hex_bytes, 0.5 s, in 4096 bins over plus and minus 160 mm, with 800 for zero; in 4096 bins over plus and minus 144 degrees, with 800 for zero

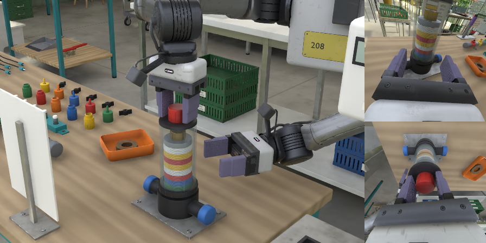R -8 360 841, 0 100 0, -84 0 55, 44. L 72 474 868, -95 0 -33, -33 0 95, 74. Base. Camera 582, 0 41 91, 100 0 0

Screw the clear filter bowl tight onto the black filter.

8017FE7F980080180CFFF800800800800800800378800800800
